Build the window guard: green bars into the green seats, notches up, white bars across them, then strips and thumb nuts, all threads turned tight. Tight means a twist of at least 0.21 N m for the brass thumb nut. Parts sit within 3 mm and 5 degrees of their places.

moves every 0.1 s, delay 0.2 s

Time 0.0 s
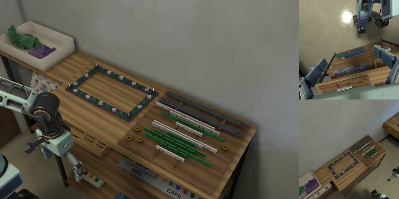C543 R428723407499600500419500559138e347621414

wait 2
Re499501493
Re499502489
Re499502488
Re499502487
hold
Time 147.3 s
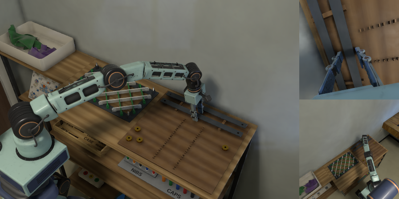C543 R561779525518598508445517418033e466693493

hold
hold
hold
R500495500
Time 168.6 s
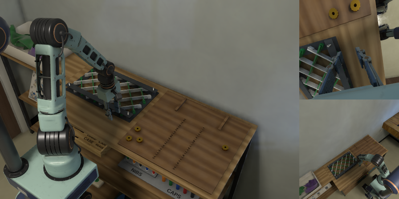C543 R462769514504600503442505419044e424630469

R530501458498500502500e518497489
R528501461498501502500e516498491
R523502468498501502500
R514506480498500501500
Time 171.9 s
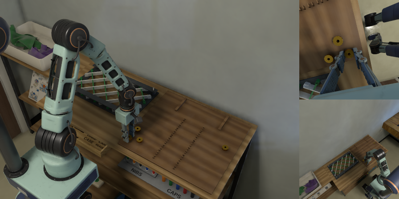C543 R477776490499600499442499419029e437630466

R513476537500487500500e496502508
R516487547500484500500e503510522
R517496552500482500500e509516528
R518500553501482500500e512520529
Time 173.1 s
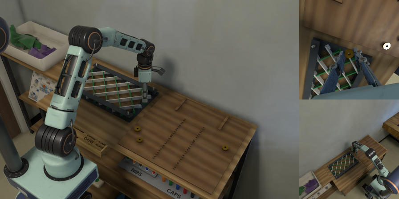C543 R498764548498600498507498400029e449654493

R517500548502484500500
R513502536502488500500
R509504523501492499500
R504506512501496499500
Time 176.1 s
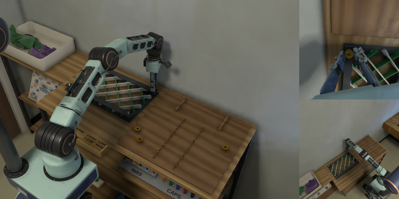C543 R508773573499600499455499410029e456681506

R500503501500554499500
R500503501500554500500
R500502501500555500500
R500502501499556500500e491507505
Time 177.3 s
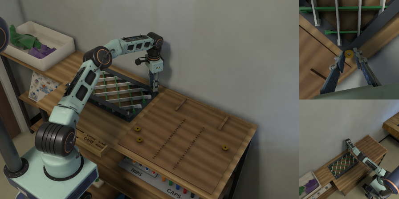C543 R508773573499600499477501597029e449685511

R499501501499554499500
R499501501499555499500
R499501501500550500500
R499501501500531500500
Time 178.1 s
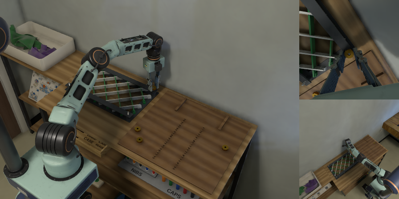C543 R508773573499600499580501560031e446688513

R501499499501446500500
R500500500500445500500
R501500500500446500500e503499499
R500500500500447501500
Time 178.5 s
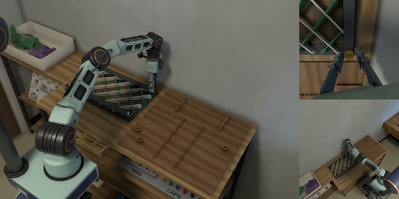C543 R507773573499600499513501599038e448686511

R499500499500447501500
R501500500500445500500
R500500500500445500500
R500500500500446500500
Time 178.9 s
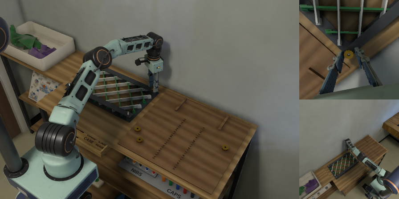C543 R508773573499600499437500577038e450684510

R501499500500446500500
R500500500500447500500
R500501500500445501500e504498497
R500500500500445501500
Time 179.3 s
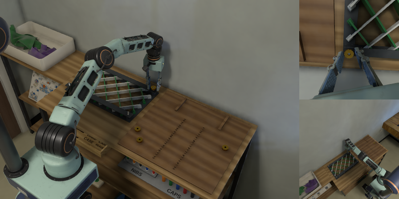C543 R508773573500600499400500507038e453682508

R500500500500446500500
R500500500501447500500
R500500500501446500500
R500500500500445500500
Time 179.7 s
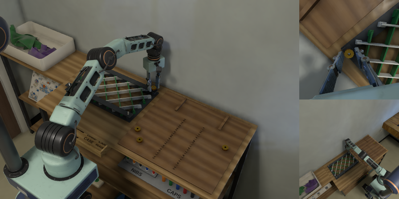C543 R508773573499600499427499432038e455681507

R500500499500446500500
R500500500500446501500e505500497
R501500500500450500500
R500500500500470500500
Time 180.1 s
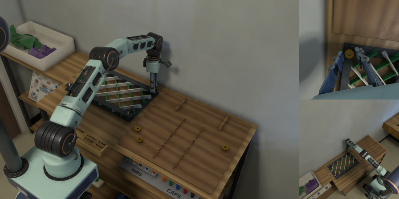C543 R507773573499600499502499400038e458680505

R500499500500489500500
hold
hold
R500500500500523500462
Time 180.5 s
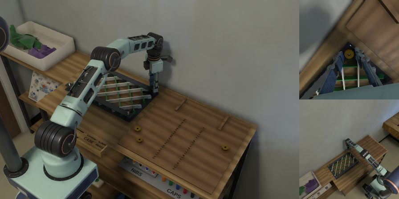C543 R508773573499600499539499408038e459680505

R499500500500546500500
R499500500500554500500
R500501500500555500500
R499500501500555500500
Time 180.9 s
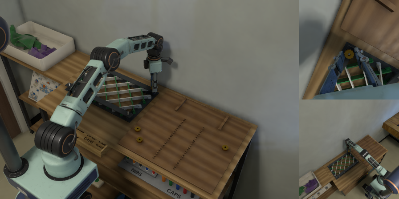C543 R508773573499600499496499400029e457680506

R499500501500554500500e491505506
R499500501500553500500
R499500501499554500500
R500500501499554500500
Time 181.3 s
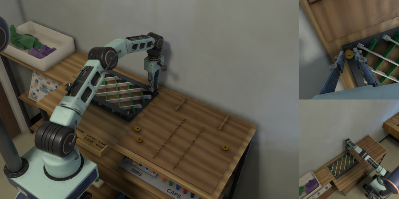C543 R508773573499600499424499435028e454681507

R500500501500555500500
R499500501500554499500
R499501501500554499500
R500500501500553500500
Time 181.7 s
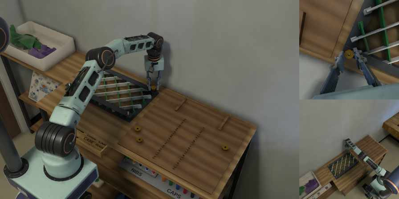C543 R508773573499600499401499512028e452683509

R500500501500554500500e493507505
R500501501500555500500
R500501501500555499500
R500501501500555499500
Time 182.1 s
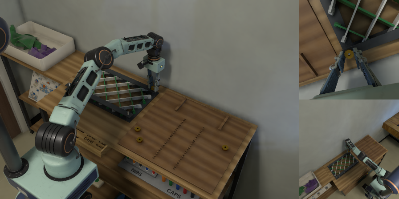C543 R508773573499600499440500580028e450685510

R500501501500554500500
R500501501499554500500
R500501501499555500500
R499501501500555499500e494505505
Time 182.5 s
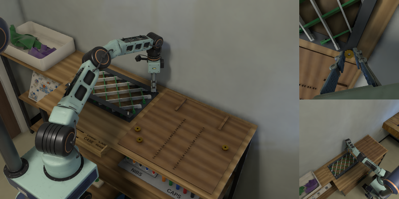C543 R508773573499600499518501598028e448687511

R499501501500551499500
R499500501500531500500
R499500500500507500510
R499500500500479500500
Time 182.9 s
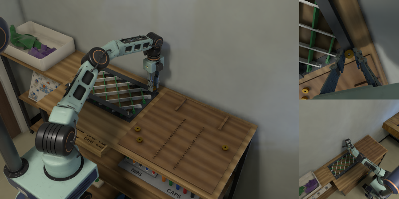C543 R508773573499600499581501559028e446688512

R500500500500457500500
R502500500500447501500e504499497
R501500500500445501500
R500501499500446500500
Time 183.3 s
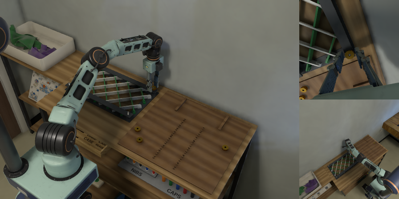C543 R507773573499600499552501586038e447687512

R500500500501445500500
R500500500500446500500
R501499500500446500500
R500500500500445500500
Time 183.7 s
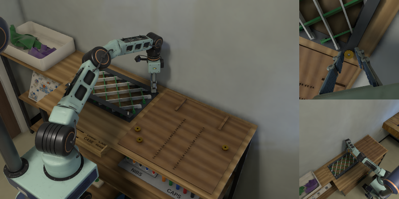C543 R507773573499600499473501596038e449685511

R500500499500446501500e504499498
R500500500500446501500
R501500500500447500500
R500499500500445500500
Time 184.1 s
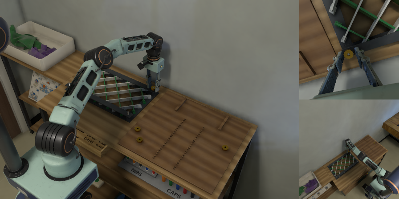C543 R508773573499600499411500546038e451684509

R500500500500445500500
R500500500500446500500
R500500500500446500500
R500500500500446501500
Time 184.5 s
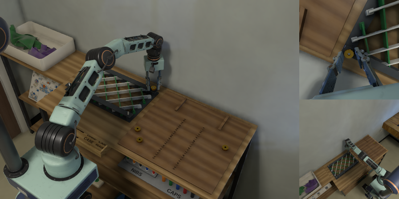C543 R508774573499600499406499466038e454682508

R500500500500446501500e504498496
R500500500501445500500
R500500500501446500500
R501500499500446500500
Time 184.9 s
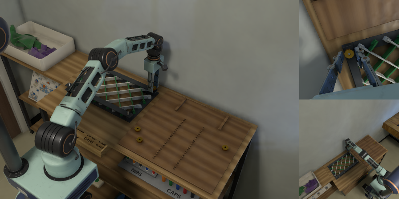C543 R508773573499600499461499408038e456681506

R500500500500449500500
R500500500500469500500
R500500500500489500500
hold
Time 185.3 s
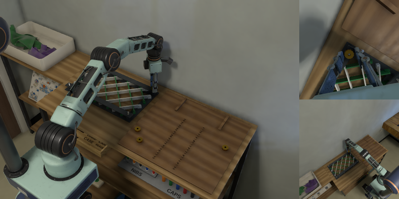C543 R507773573499600499535499406038e459680504

hold
R500500500500523500461
R500500500500546500500e492503506
R500500500500554500500
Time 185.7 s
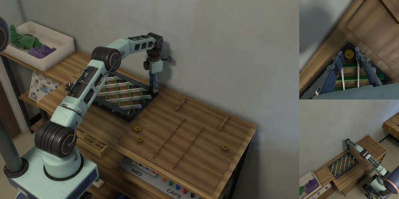C543 R508773573500600499534499406038e459680505

R499500501500555500500
R499500501500554500500
R499500501500554500500
R499500501500554500500
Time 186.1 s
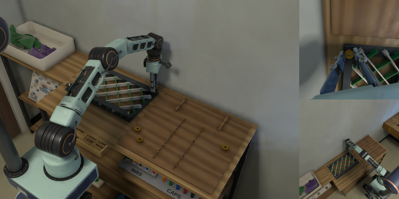C543 R508773573499600499456499410028e456681506

R499500501499554500500
R499500501499555500500e492507505
R499500501500555500500
R499500501500554500500
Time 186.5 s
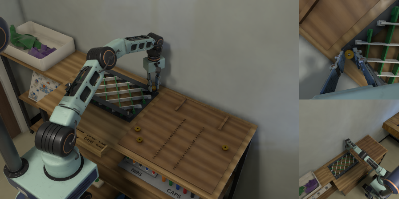C543 R508774573499600499404499471028e453682508

R500500501500554500500
R500500501500554500500
R500500501500555500500
R500500501500555499500e493505505
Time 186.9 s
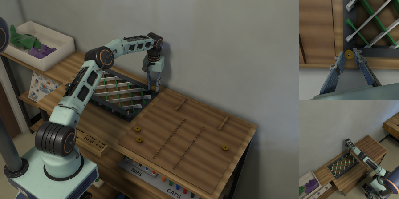C543 R508774573499600499413500549028e451684510

R500500501500554499500
R500500501500555500500
R500500501500554500500
R500500501500554499500
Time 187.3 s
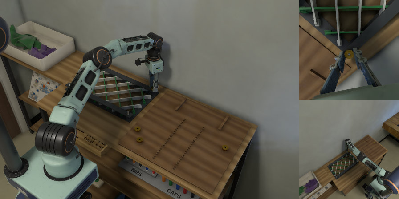C543 R508774573499600499477501597028e449686511

R500500501500554499500e494505504
R499500501500554500500
R499500501500551500500
R499500501499531500500
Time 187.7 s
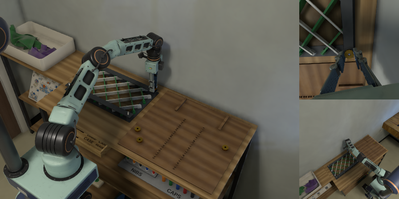C543 R508774573499600499556501583028e447688512

R499500501500508500510
R499500500500479500500
R500500500500456501500e502499498
R501500499500448501500
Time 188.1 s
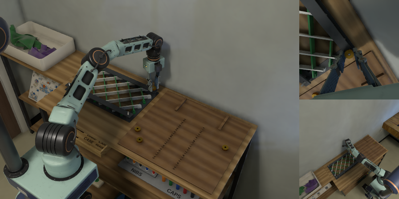C543 R507774573500600499579501561031e446688512

R501501499500446500500
R500500500500446500500
R500500500500446500500
R501499500500445500500
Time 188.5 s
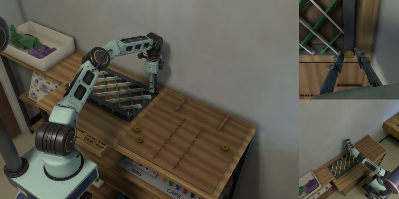C543 R508774573499600499514501599038e448686511

R501499500500446500500
R500500500500447501500e503498497
R499501500500446501500
R500500499500445500500
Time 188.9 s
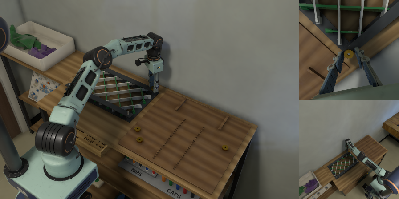C543 R508774573499600499437500578038e450685510

R500499500500446500500
R500500500500446500500
R500501500500446500500
R501500500500446501500e505499496
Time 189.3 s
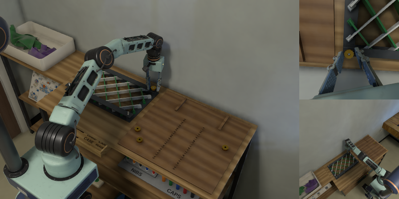C543 R507774573499600499400500506038e453683509

R500499500500446501500
R500500500500446500500
R500500500501447500500
R500500500501446500500
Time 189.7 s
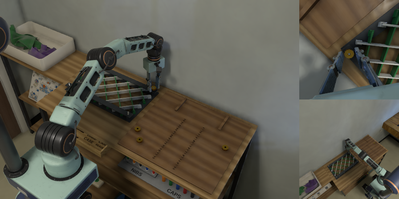C543 R508774573499600499428498431038e455682507

R501500499500446500500
R500500500500445500500e505500498
R500500500500449500500
R500500500500468500500
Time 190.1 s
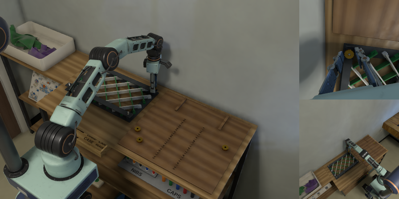C543 R508774573499600499500499400038e458680505

R500499500500489500500
hold
hold
R500501500500523500462
